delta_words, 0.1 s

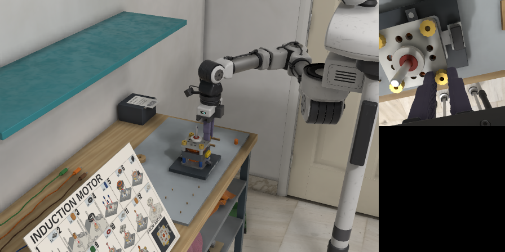R 80 794 1479, 0 100 0, 41 1 91, 16. Base. Camera 1733, 1 46 89, 100 -2 0

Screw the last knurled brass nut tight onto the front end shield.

R cw 31 close 7 B500500500
